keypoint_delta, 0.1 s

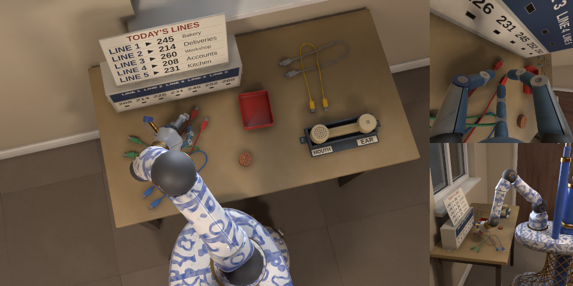R -105 1445 429, 40 60 69, 90 -40 -17, 27, tips 0 -21 147, 19 11 146, -19 10 146. Base. Camera 1510, -1 97 25, 100 1 0

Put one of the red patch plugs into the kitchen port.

R501509505504499499496502501t500500500i500500500m500500500
